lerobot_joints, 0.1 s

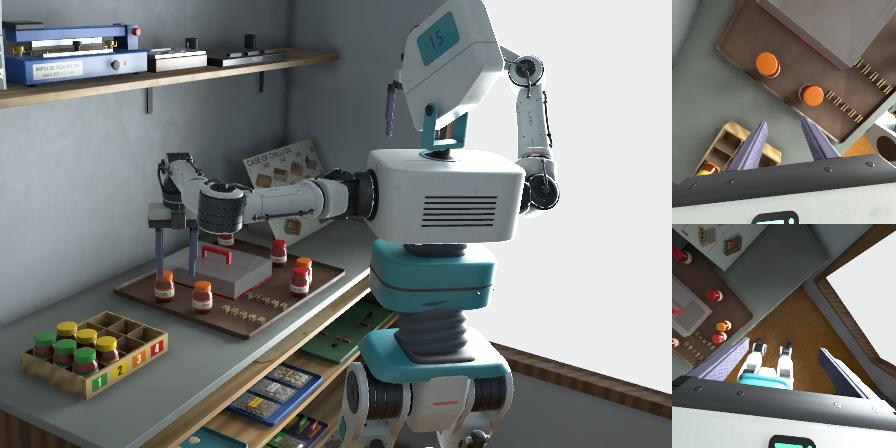R joints 147 8 -122 67 -32 99 -134, 436 -63 1278, 0 0 -100, 0 -100 0, 128. L joints 84 123 -83 113 93 -91 -6, 189 585 982, 0 1 -100, 6 -100 -1, 62. Torso joints 393. Base. Camera -1414 636 1679, 91 -25 -33, -23 -97 8
{"right_j1.pos": 147.5, "right_j2.pos": 8.0, "right_j3.pos": -122.2, "right_j4.pos": 66.7, "right_j5.pos": -31.7, "right_j6.pos": 99.2, "right_j7.pos": -133.7, "right_grip.pos": 100, "left_j1.pos": 83.9, "left_j2.pos": 123.2, "left_j3.pos": -82.9, "left_j4.pos": 113.1, "left_j5.pos": 93.2, "left_j6.pos": -90.7, "left_j7.pos": -6.4, "left_grip.pos": 48, "t1.pos": 392.8, "forward.pos": 0.0, "left.pos": 0.0, "turn_left.pos": 0.0}

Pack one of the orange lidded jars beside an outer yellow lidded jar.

{"right_j1.pos": 147.5, "right_j2.pos": 8.0, "right_j3.pos": -122.1, "right_j4.pos": 66.3, "right_j5.pos": -31.6, "right_j6.pos": 99.5, "right_j7.pos": -133.8, "right_grip.pos": 100, "left_j1.pos": 83.2, "left_j2.pos": 119.2, "left_j3.pos": -81.6, "left_j4.pos": 118.5, "left_j5.pos": 94.0, "left_j6.pos": -90.7, "left_j7.pos": 2.9, "left_grip.pos": 48, "t1.pos": 390.6, "forward.pos": 0.0, "left.pos": 0.1, "turn_left.pos": 0.0}
